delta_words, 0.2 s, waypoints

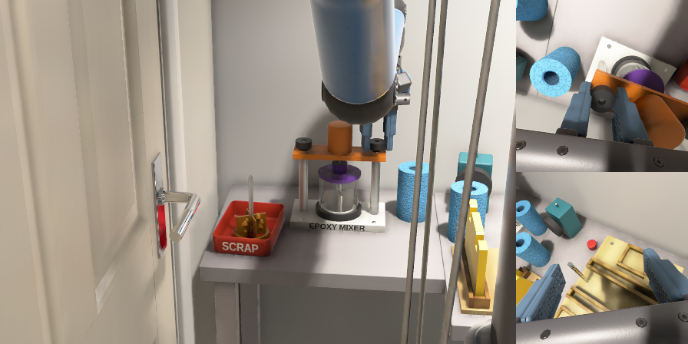R 590 471 1290, -41 63 66, 86 1 52, 94. L 197 522 1382, 0 100 0, -100 0 -7, 28. Base. Camera 666, -1 38 92, 100 1 0

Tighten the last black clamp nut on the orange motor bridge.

R right 0 L up 1 cw 28 close 27 B500500500
